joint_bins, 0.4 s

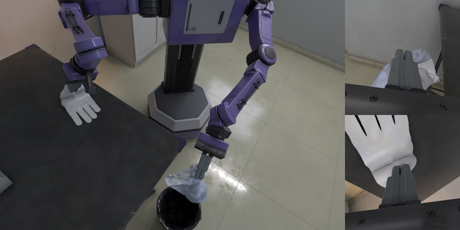R joints 118 97 67 117 0 149 -76, 360 -556 808, -14 -52 -84, 51 -77 39, 3. L joints 70 -7 103 45 13 24 42, 733 -171 777, 78 -54 -31, -57 -82 0, 2. Torso joints 552. Camera 884 -335 1342, -55 18 -82, 19 98 9

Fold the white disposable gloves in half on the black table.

112 69 102 93 99 168 105 10 128 128 128 128 128 128 128 9 128
